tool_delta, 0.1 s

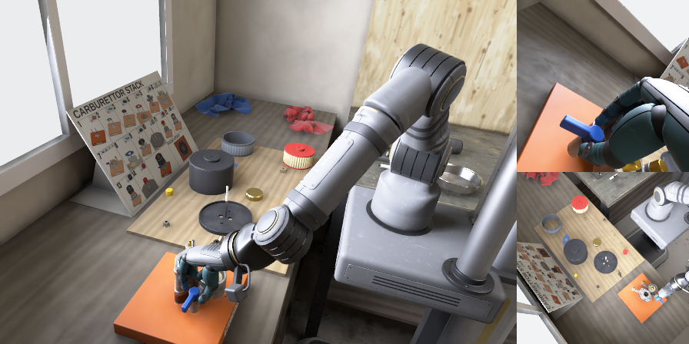R -64 494 448, -18 98 -1, -84 -14 53, 15, tips 13 20 105, 13 58 106, 5 37 62. Base. Camera 1430, 4 49 87, 100 -9 0

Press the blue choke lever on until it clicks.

R502503486500500500501t500500500i500500500m500500500 B500500500
